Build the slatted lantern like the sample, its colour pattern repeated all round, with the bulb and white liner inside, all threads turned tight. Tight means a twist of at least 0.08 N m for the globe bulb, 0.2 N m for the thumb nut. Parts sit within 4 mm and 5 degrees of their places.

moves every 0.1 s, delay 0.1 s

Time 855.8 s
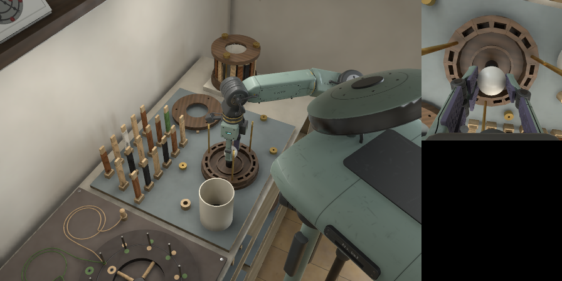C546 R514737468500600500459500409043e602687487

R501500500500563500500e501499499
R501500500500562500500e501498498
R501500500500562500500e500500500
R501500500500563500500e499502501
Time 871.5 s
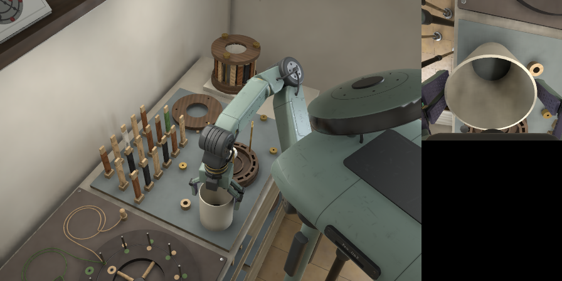C546 R502735418500600500405500530119e553679492

hold
R500500500500500500480
hold
hold
hold
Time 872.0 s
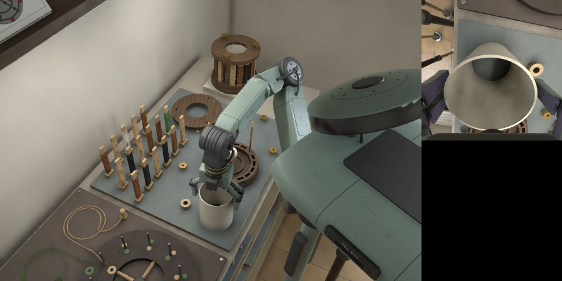C546 R502735418500600500405500530116e554679492

hold
hold
R500495501
R499487502
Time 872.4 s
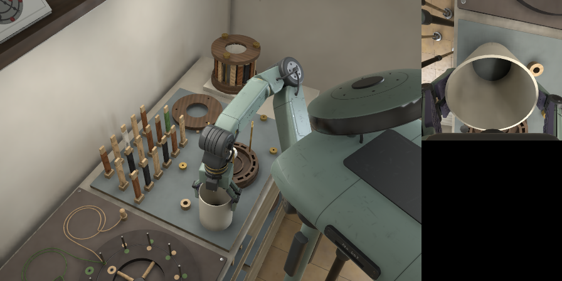C546 R502735418500600500405500530101e554679492

R498480510500499501500
R495477522500497501500
R492476536500496500500e513515509
R489473546500495499500e513517510
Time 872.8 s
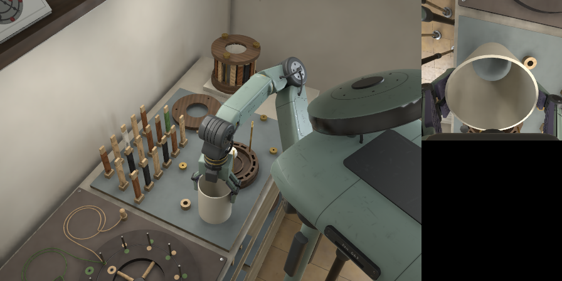C546 R501728422499600500404499529101e557679492

R488471552500494500500e512517509
R489471554500493500500e513512506
R493473551501493500500e520499499
R500476547501494500500e522495497
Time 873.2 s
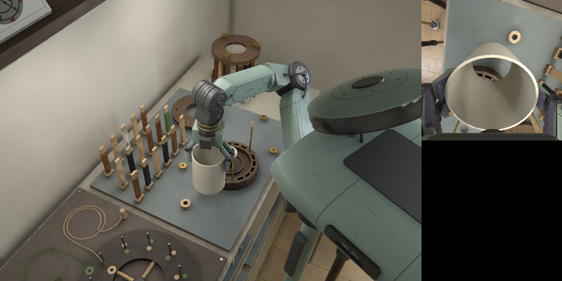C546 R496716443500600499402500521101e562686496

R512480539501495500500e528495496
R524487530501496500500e537496494
R533494525501496500500e547496490
R538498524501495500500e551499488
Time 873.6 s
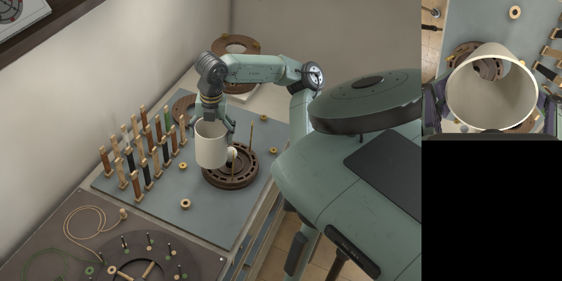C546 R500708459500600499401500513101e574685495

R533506520501495500500e546500487
R522517513500496500500e534505491
R512529507500497500500
R505538504
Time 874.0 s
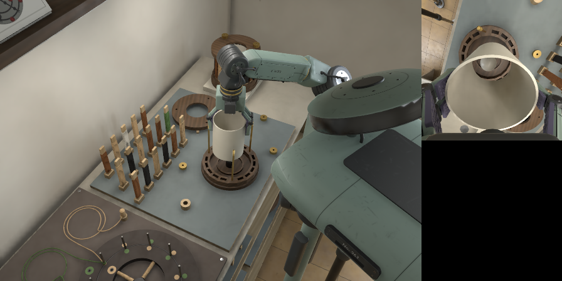C546 R513711467499600500400499507101e593686491

R501538502e509516503
R500530500e510502496
R500519499e509494493
Re505494495
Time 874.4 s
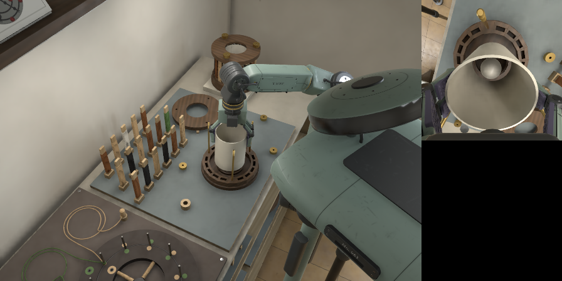C546 R514725468499600500400499505101e597691491

R500501500500499500500
hold
R500500500
R500501501
